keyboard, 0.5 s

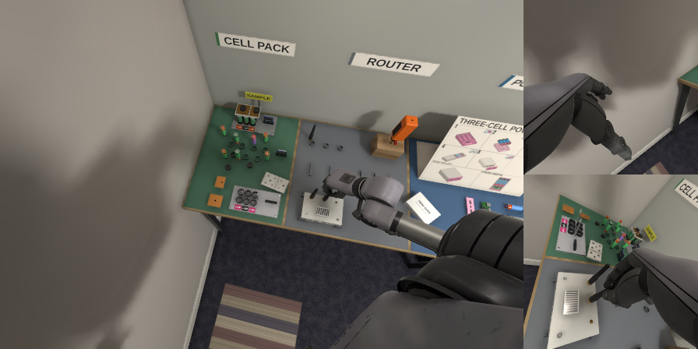R 237 830 255, 0 100 -1, -73 1 68, 2, tips 15 39 124, 21 56 125, 5 55 125, -12 42 56, -28 40 51. L -243 691 -223, 1 96 29, 92 11 -37, 96, tips 15 12 123, 26 -105 124, 5 -106 125, -16 -106 122, -40 -102 103. Base. Camera 960, 0 93 36, 100 0 0

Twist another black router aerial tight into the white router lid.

R> a1 w1 e59 x2
